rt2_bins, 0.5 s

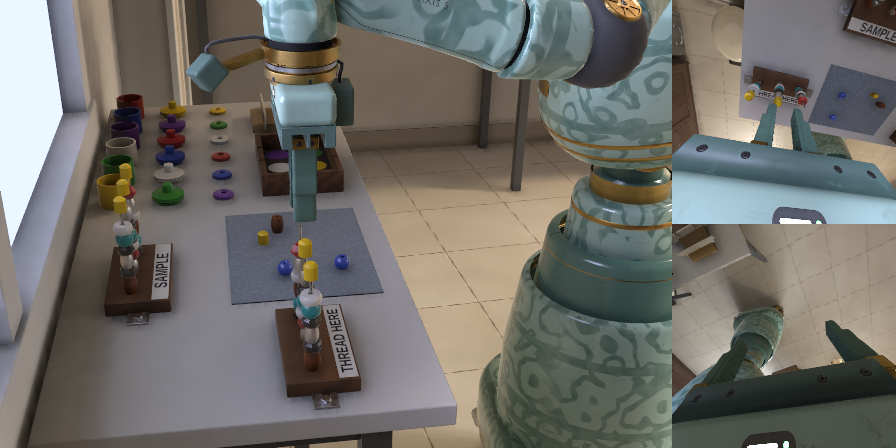R 334 -307 277, 0 0 -100, 0 -100 0, 110. L 516 561 165, 1 0 -100, 12 -99 0, 22. Camera 501 1329 520, -2 -90 -44, -100 2 -1

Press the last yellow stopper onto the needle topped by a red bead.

0 128 128 128 128 128 128 0 146 48 126 128 128 128 204
